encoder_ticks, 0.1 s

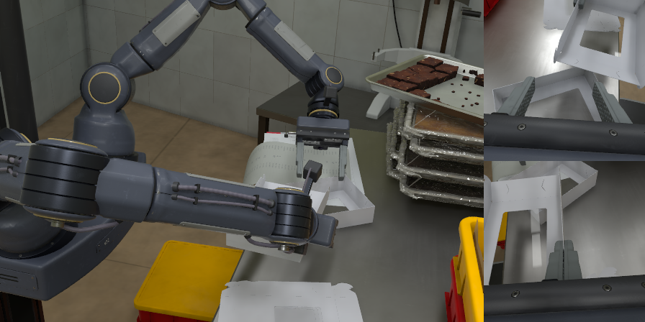R joints 30 56 46 82 -6 48 97, 568 -60 97, 7 79 -61, 100 -9 0, 0. L joints 17 42 5 84 38 60 63, 556 153 102, 13 -81 -57, -99 -16 0, 75. Torso joints 529. Camera 665 -961 708, -21 86 -47, 97 26 3
2388,2687,2573,2980,1974,2595,3156,0,2243,2530,2101,3005,2481,2733,2759,75,529

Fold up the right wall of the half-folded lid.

2388,2687,2573,2980,1975,2594,3156,0,2245,2545,2102,3003,2483,2724,2750,75,529
